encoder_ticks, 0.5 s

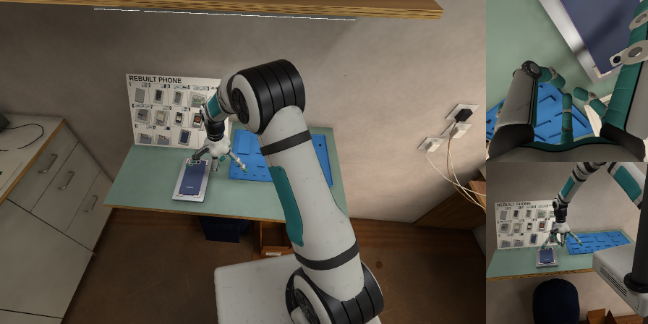R joints -17 44 93 3 46 30, 601 172 51, -6 2 -100, 96 -26 -6, 21, tips 0 -18 132, 112 -36 129, 11 15 133, -11 15 133, -112 -37 129. Torso joints 818. Base. Camera 17 175 817, 60 -11 -80, -17 -99 0
1859,2550,3104,2079,2570,2387,21,0,-18,132,112,-36,129,11,15,133,-11,15,133,-112,-37,129,818,0,0,2048

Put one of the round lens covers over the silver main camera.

1977,2467,3253,2058,2498,2281,20,0,-18,132,113,-36,129,11,16,133,-10,14,132,-112,-37,129,818,0,0,2048
